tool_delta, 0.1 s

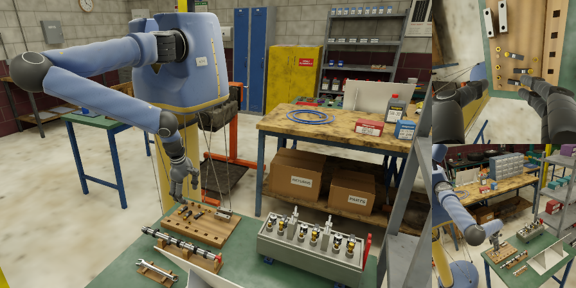R -131 664 992, 14 97 20, -55 25 -80, 61, tips 0 -42 177, 15 42 178, -15 41 178. Camera 763, -1 41 91, 100 2 0

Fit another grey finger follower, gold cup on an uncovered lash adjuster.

R479506520501500499499t500500500i500500500m500500500
